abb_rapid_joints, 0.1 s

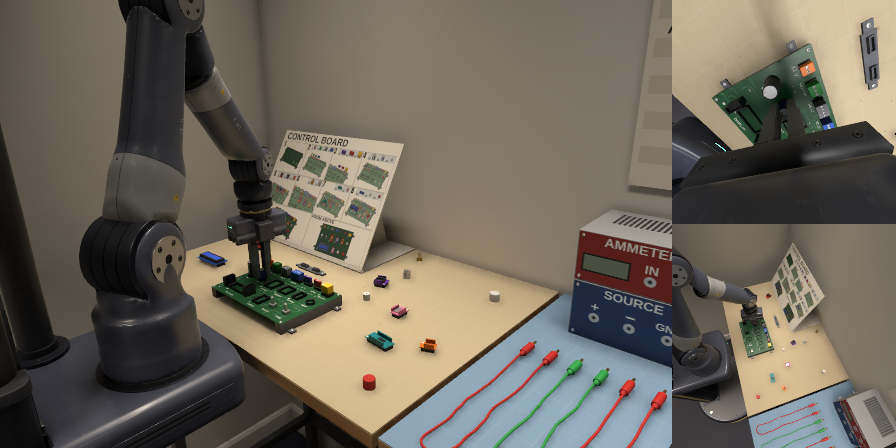R joints -24 26 114 0 40 -56, 357 134 895, 0 0 -100, 99 -17 0, 11. Torso joints 501. Base. Camera -193 -690 1315, 65 69 -32, 72 -69 -4
MoveAbsJ [-24.1,26.5,113.9,0.0,39.7,-56.1], vmax, fine, tool0;
g_MoveTo 11.4;
Set_torso [501.2];
Set_base [0.0,0.0,0.0];

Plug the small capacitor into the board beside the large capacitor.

MoveAbsJ [-24.0,28.3,114.3,0.2,37.5,-56.3], vmax, fine, tool0;
g_MoveTo 0.3;
Set_torso [500.1];
Set_base [-0.1,-0.1,0.0];
